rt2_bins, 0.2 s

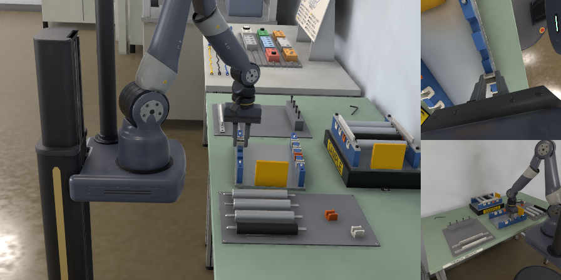R 343 137 60, 0 0 -100, -100 7 0, 22. Base. Camera 181 -1448 756, 4 92 -40, 100 -3 4

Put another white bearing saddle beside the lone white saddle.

0 128 127 122 128 128 128 254 128 128 128
